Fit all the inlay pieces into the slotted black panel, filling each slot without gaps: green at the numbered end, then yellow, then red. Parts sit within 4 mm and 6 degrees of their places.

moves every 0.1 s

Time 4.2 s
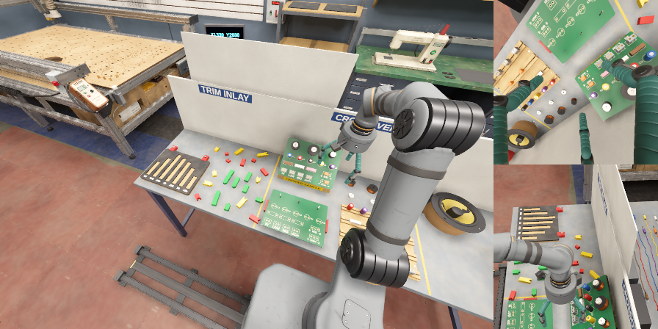C550 R589646367500600500406500535128e577551313

hold
B500502500
B500509500
B500517500
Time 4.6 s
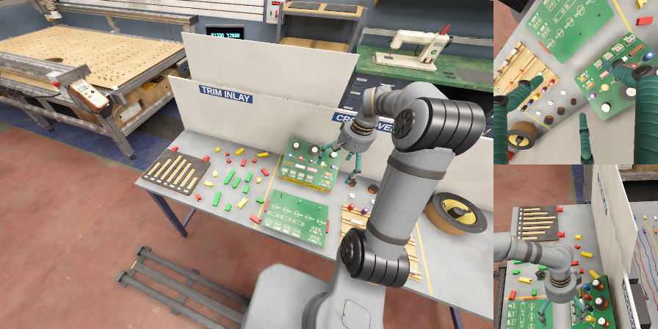C550 R589646367500600500406500535128e577551313

B500526500
B501534501
B501542501
B500548500
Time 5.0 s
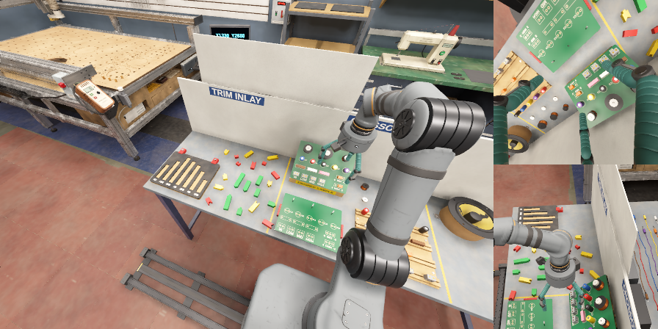C550 R589646367500600500406500535128e579551311

B500554500
B501558500
B501563501
B501566501
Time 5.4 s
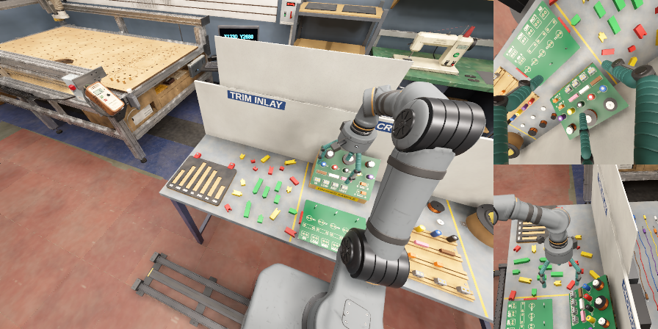C550 R589646367500600500406500535128e580551311

B501568501
B500569500
B501568500
B502567501
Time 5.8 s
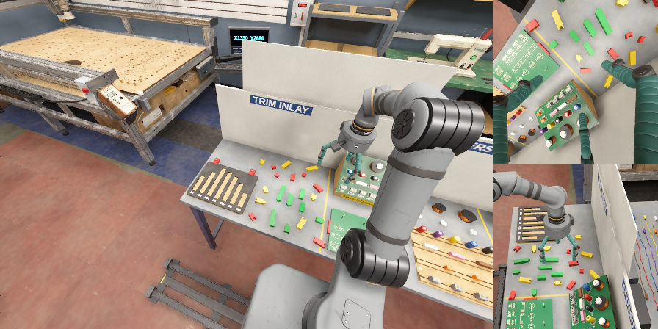C550 R589646367500600500406500535128e581551311

B501565501
B500562500
B501557500
B501552501
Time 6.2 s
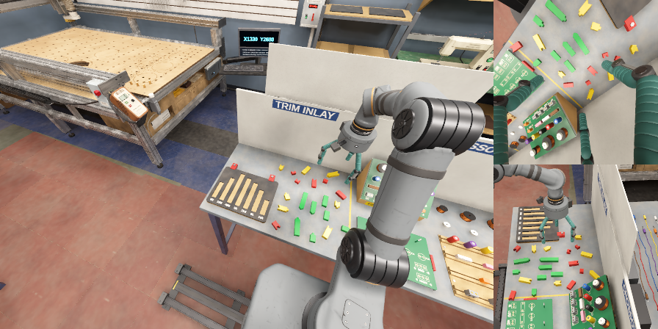C550 R589646367500600500406500535128e581551312

B501546501
B501539500
B500531500
B500523500
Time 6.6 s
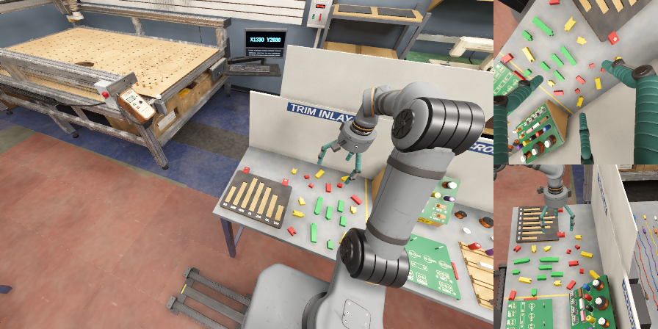C550 R589646367500600500406500535128e579551312

B500515500
B500507500
hold
hold
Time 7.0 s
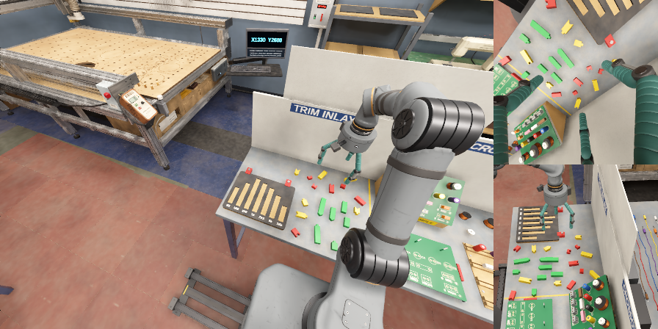C550 R589646367500600500406500535128e577551313

hold
hold
hold
hold
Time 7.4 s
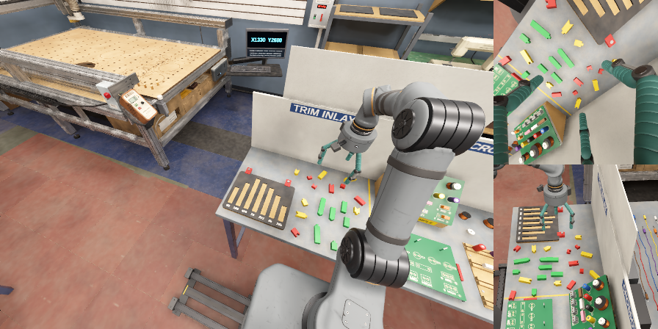C550 R589646367500600500406500535128e578551312

hold
R498497500500498502500
R493491500500494504500
R486480500501486509500
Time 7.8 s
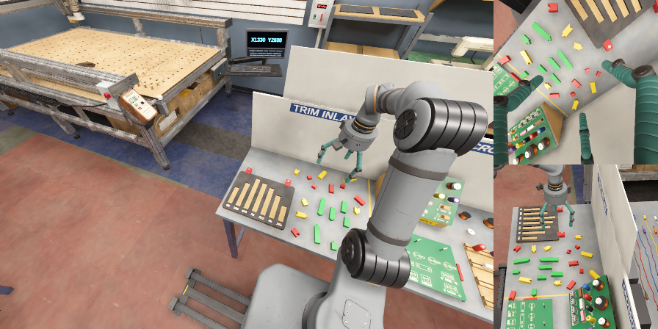C550 R587643367495600500404496528128e578551312

R478469500502478514500
R474462499503474517500
R472462499504474518500
R476468500504478516500
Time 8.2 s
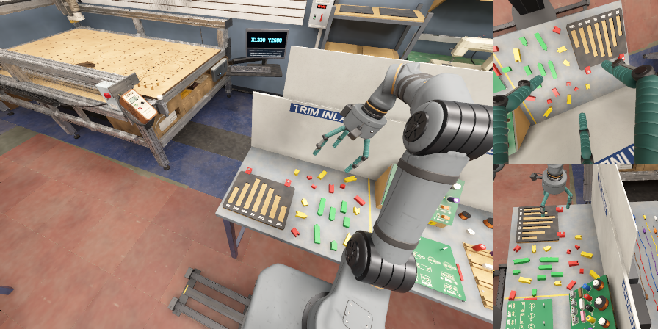C550 R576627366472596499405472491128e581551310

R482476501504484512500
R489485500503490508500
R495493499501495504500
R498498500
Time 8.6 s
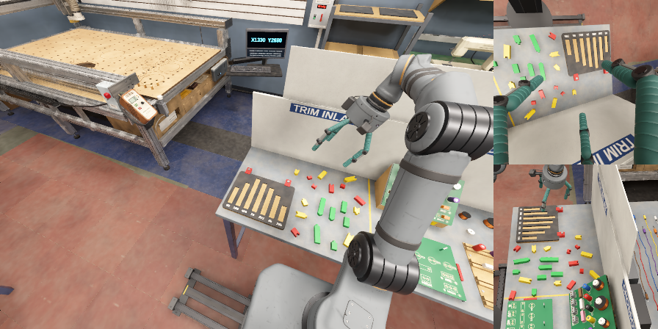C550 R572621366463593498410463477128e583552311

hold
R500500500
hold
hold
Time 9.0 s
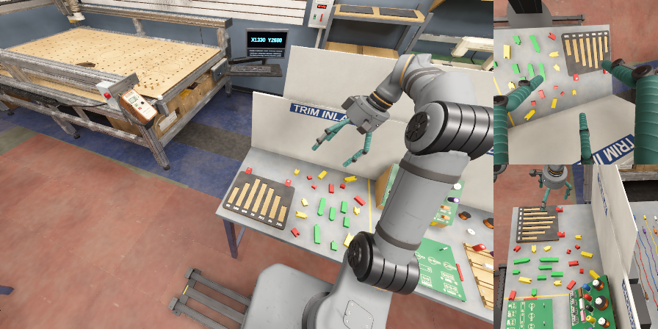C550 R572621366463593498410463477128e583552311

hold
R503503500500500500460
R507506499500501499460
R516514497500502496460
R525522494500502493460
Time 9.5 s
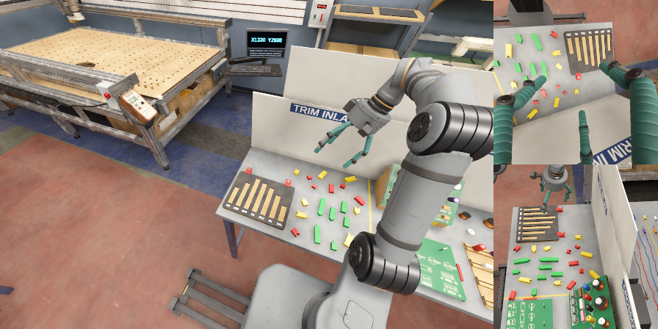C550 R575624366465594498409466478115e584552310

R532528493500502492460
R537531493499503491460
R539532492499504490460
R538533492500503490460
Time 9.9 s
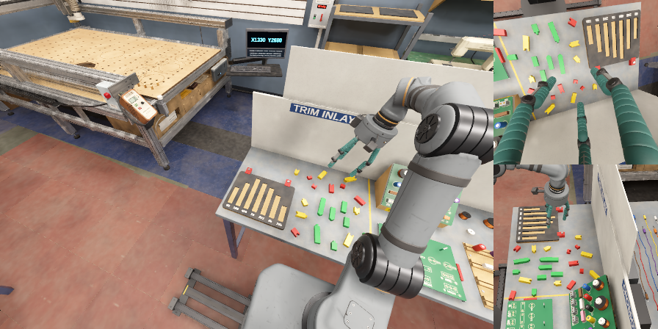C550 R591638362477597498404478483079e588552309

R537532492501503490461
R537531492500503490500
R536530493500503490500
R533528494500503491500
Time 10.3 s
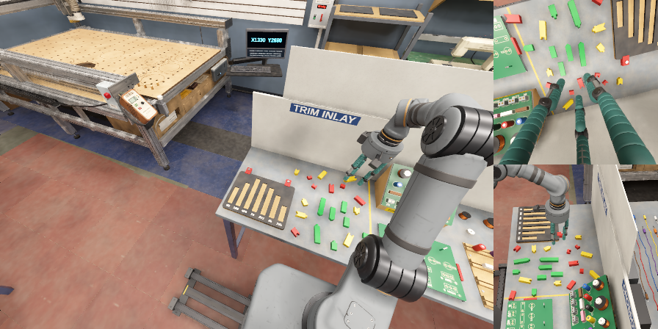C550 R607652359492600499401492487043e592554310

R525521495501503493500
R518515496501502495500
R511508497500501497500
R505504499500500498500
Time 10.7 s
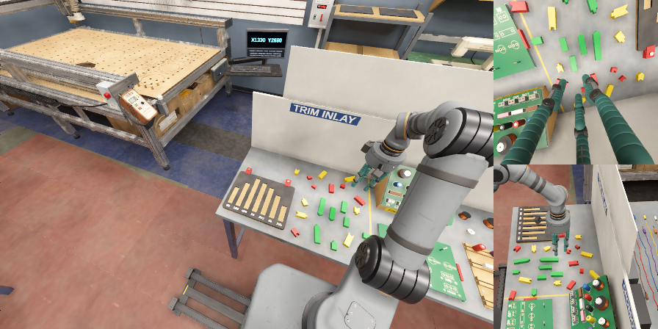C550 R616659357499600500400499490040e595556311

hold
R500500500
hold
hold
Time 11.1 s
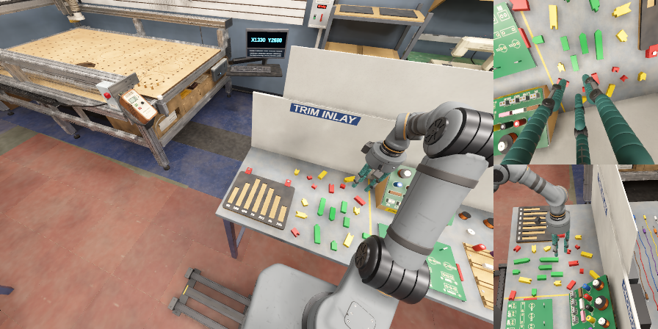C550 R616660357500600500400500490040e595556311

R500502500
R499506500e500507500
R499513500e500514499
R500519500e500519500
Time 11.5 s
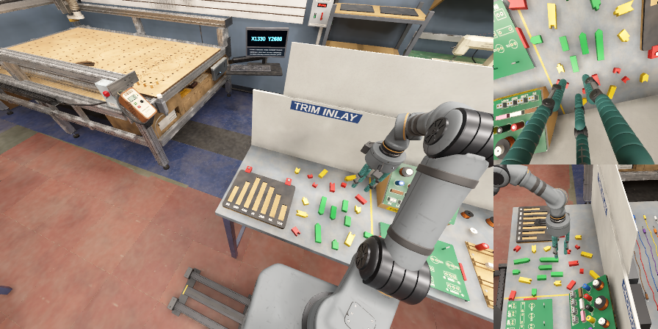C550 R616660357500600500400500490040e595555311

R501525500e501522501
R500526500e501523501
R500523500e500522501
R500520500e500521500
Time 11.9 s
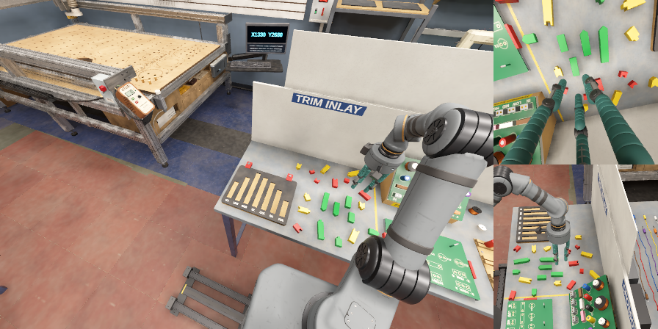C550 R616662357500600500400500490040e595555311

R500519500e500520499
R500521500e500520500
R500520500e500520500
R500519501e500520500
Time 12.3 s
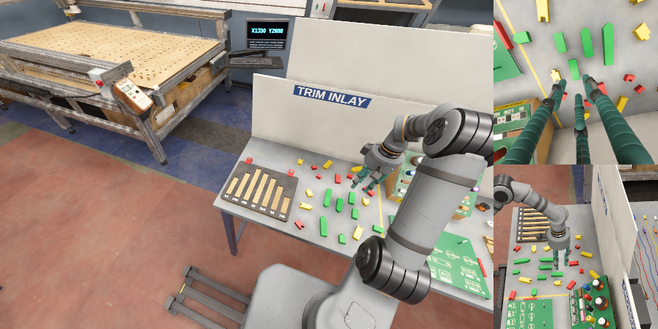C550 R616661357500600500400500490040e595555311

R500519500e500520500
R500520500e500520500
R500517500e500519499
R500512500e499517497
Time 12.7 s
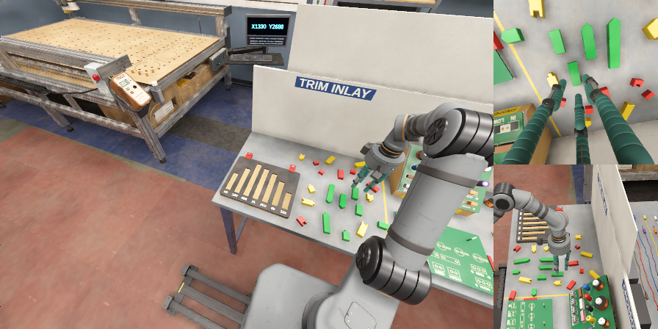C550 R616661357500600500400500490040e595555311

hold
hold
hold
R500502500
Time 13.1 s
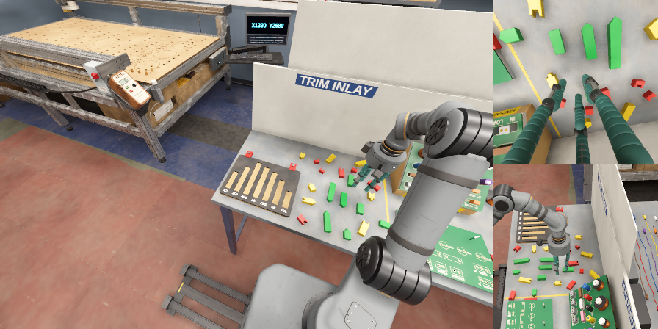C550 R616660357500600500400500490040e595556311

hold
hold
R500493500
R500485500
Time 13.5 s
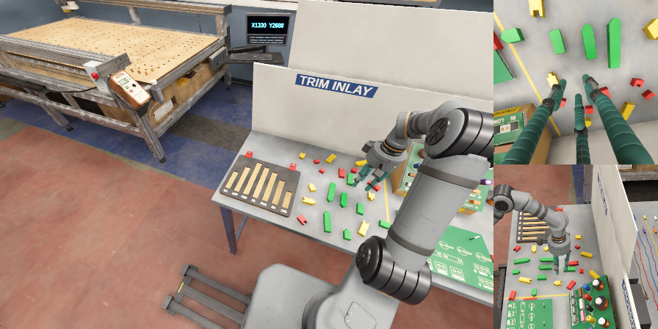C550 R616658357500600500400500490040e595555310

R500476500
R500471499
R499473497
R499479496500500500540
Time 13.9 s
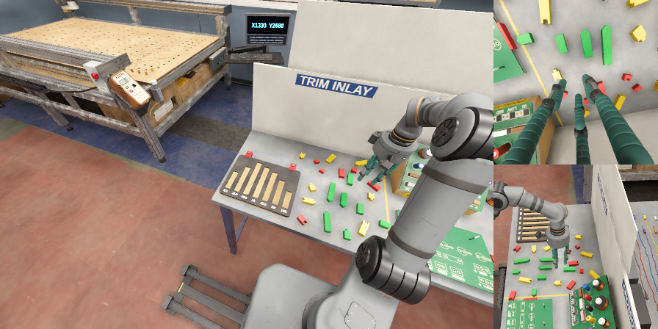C550 R616646357500600501401500490040e593552306

R499491496500500500540
R499502496499500500540
R499505498499500500540
R499503500500500500540
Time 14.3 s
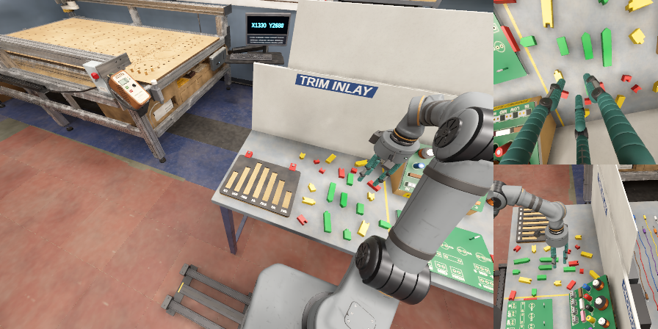C550 R615646355500600500400500490050e592551305

R499501500500500500540
R500500499500500500540
R500500500500500500540
R500500500500500500539
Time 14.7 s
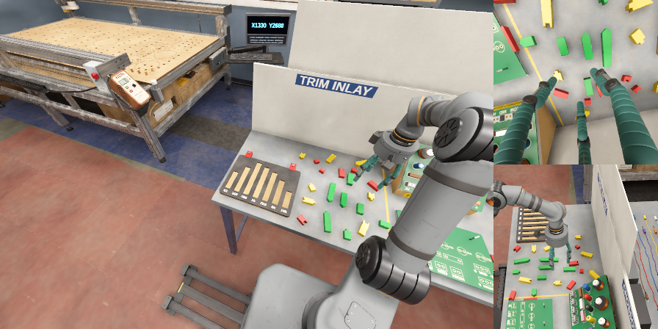C550 R615646355500600500401500490085e592551305

hold
hold
hold
hold
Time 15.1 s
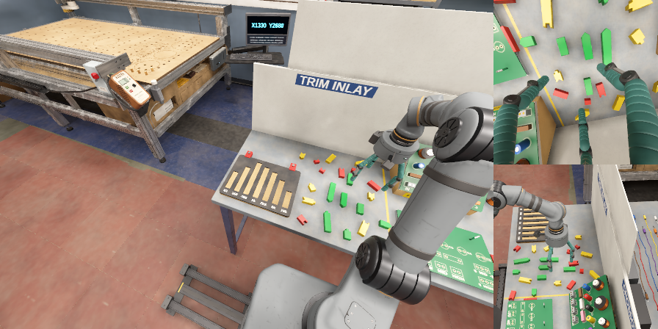C550 R615646355500600500401500490110e592551305

hold
R500499500500504500500
R500496501500510500500
R499494503500523500500
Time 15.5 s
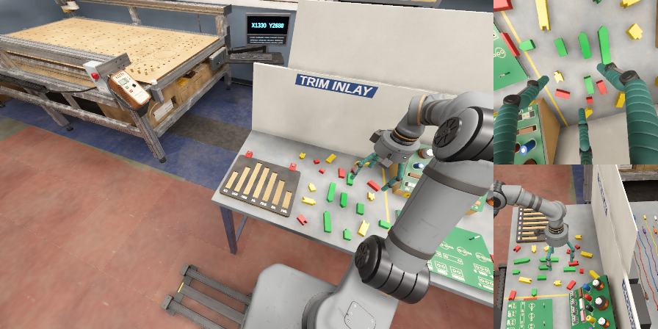C550 R615645355500600500400500502110e592551305

R498493504500536500460
R498495504500545500460
R498498505500549500460
R497500505500551500460
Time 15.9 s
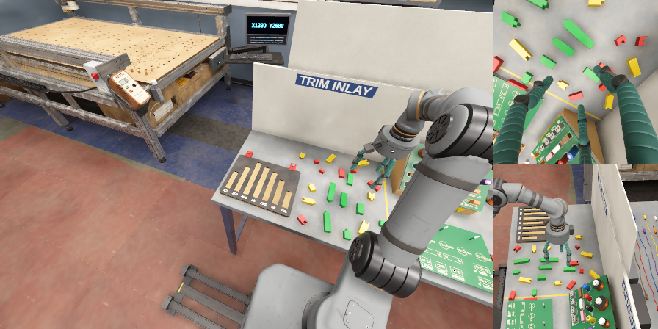C550 R614643357500600500425500566091e590551307

R497500505500551500460
R497500505500551500460
R498500505500551500463
R498500505500551500500
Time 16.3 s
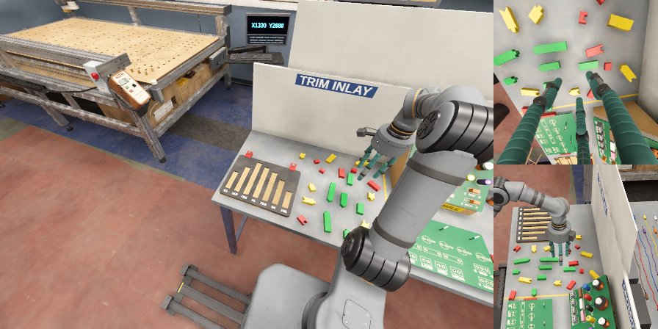C550 R613643360499600500493500600055e587552309

R498500505500551500500
R497500505500551500500
R497501505500551500500
R497505504500551500500
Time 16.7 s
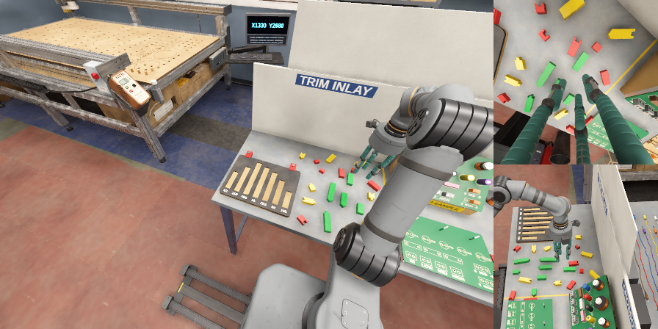C550 R612643362499600500566500575040e585552312

R498511504500550500500
R498521504499545500500
R498531504499538500500
R499534504500527500500
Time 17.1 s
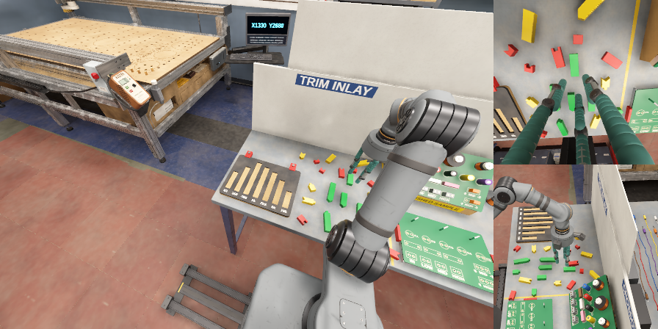C550 R611654363499600499598502521040e584555317

R499530502500517499500
R500520500500509499500
R500510500
R500503500501500500500
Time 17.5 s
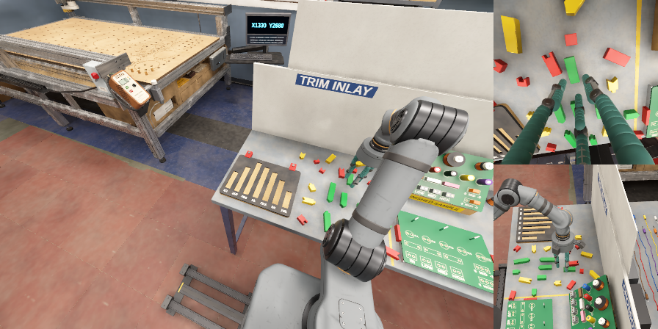C550 R611662364499600500600501510040e585558321

hold
hold
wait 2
R500499500
R500499501500500499500
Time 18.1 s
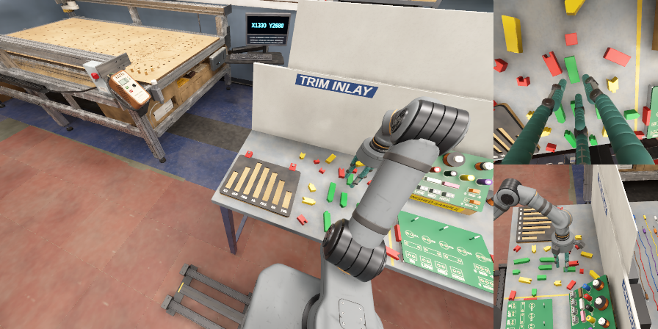C550 R611662364499600500600501510040e585558320

R499499501
R499499501
hold
hold
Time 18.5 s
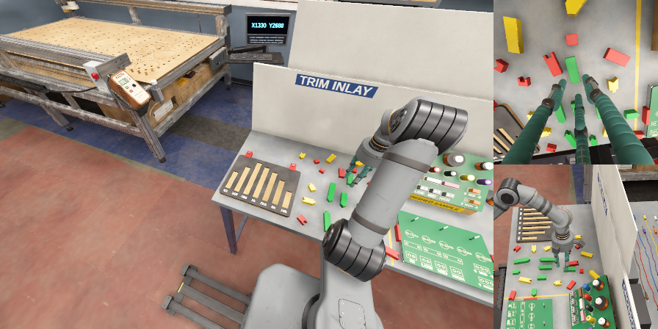C550 R611661364500600500600500510040e584558320

R500500500500499500500
hold
hold
R500502500
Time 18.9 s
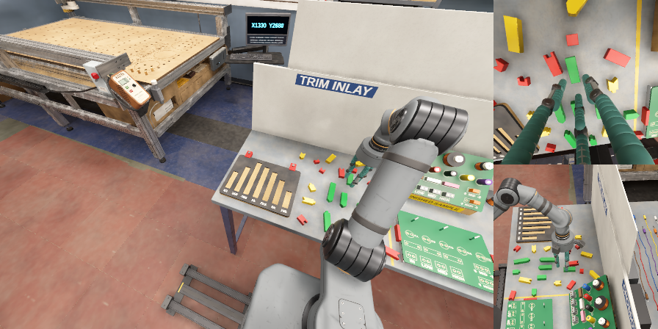C550 R611661364500600500599500511040e584558320

R499504500500500499500
R499507500
R499510500
R500511499
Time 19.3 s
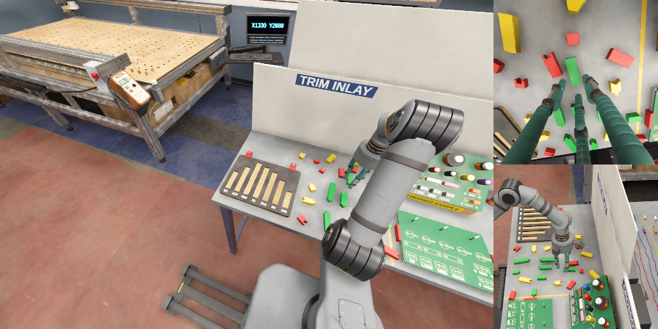C550 R610665364501600500599499511040e584559321

R501509499
R501505500
R500503500
hold
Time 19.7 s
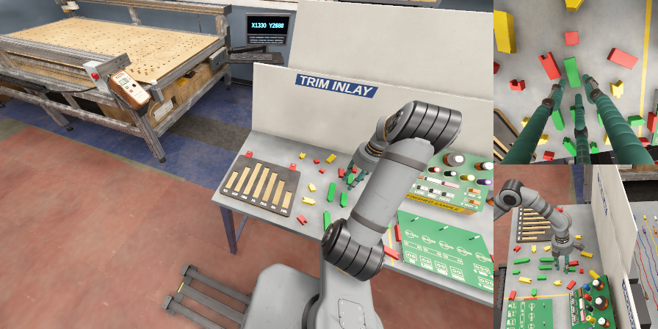C550 R610667364501600500599499511040e585560322

hold
hold
R500500500500500500484
hold
hold
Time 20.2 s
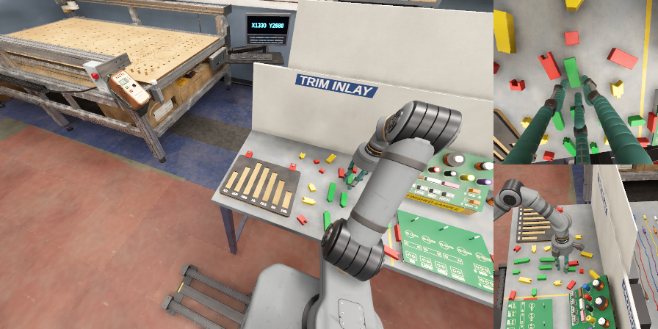C550 R610667364501600500599499511030e585560322

hold
hold
hold
R500498500
R500495500
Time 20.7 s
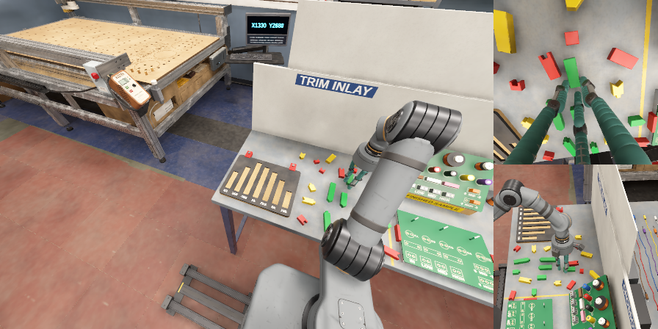C550 R610667364501600500599499511027e584559322

R500491500
R500485500
R500485500
R500490500
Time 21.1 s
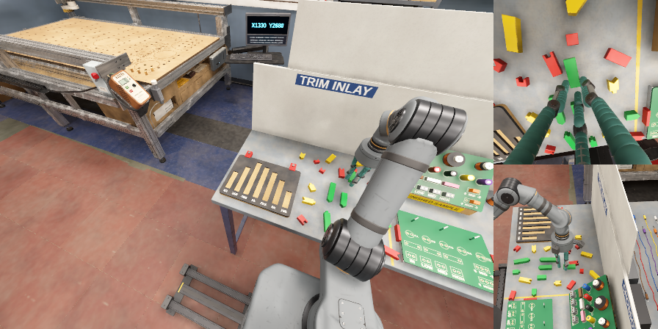C550 R611661364501600500599499511027e583558320

R500495500
hold
hold
hold
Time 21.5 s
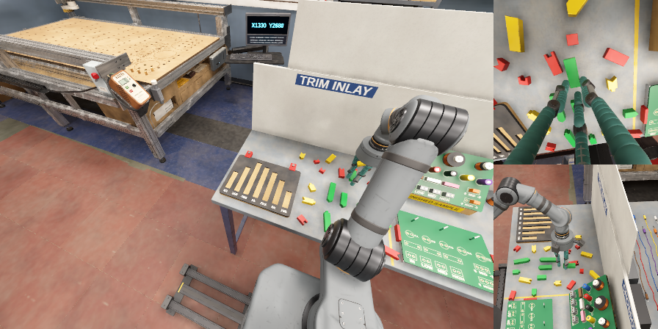C550 R611660364501600500599499511027e583557320

R497498499500497500500
R493496498500493500500
R484494496500483500500
R475493494500473500500
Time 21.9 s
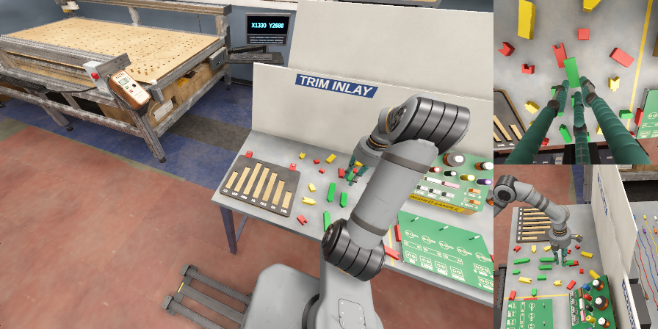C550 R605658363501600500596499530027e581555318

R468494493500465500500
R464496493500460500500
R463498494500458500500
R462500496499458500500
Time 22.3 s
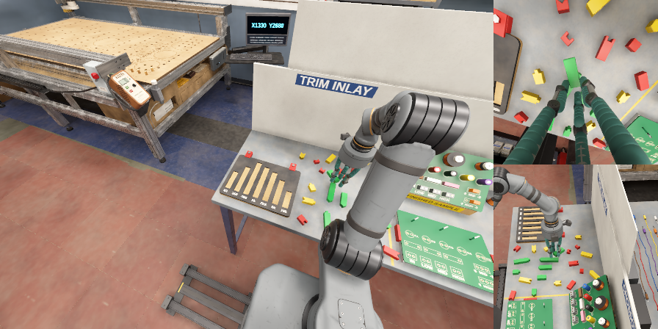C550 R590657360501600501561498579027e572550314

R461500497499458500500
R460500499499458501500e487496495
R459500500499459501500
R459500500500459501500
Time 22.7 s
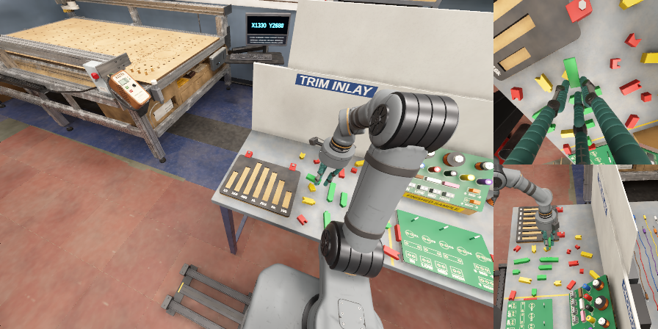C550 R572657359501600501502499600027e564548312

R457500502500458501500
R455500502500458501500
R453500503500458500500
R452500503500458500500
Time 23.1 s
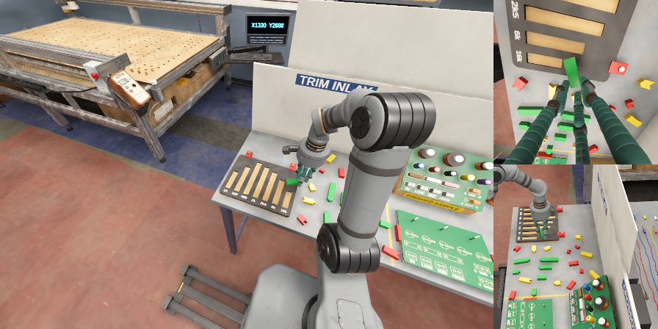C550 R552657360500600501440499580027e556548312

R450500502499458501500
R449500502499458501500
R448500502500459501500
R448500500500461501500
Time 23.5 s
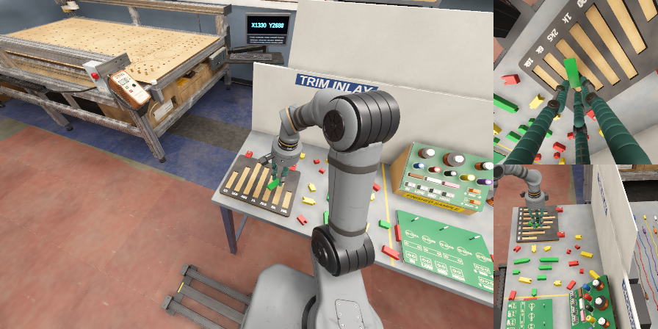C550 R529657361500600500404500529027e545549314

R453500499500465501500
R461501499500470501500
R472503499500479501500
R483504499500487501500
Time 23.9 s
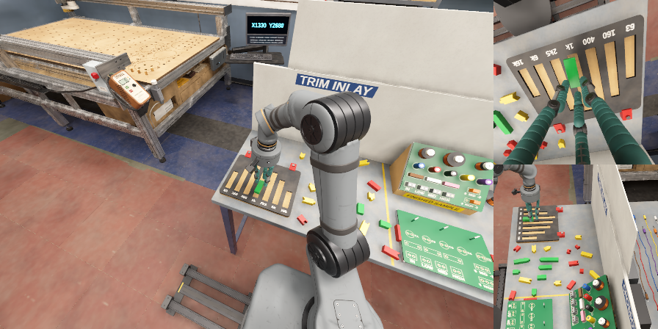C550 R514658360500600499401500489027e536551316

R491505500500494501500
R497506500
R500504500500500500500
R501502500
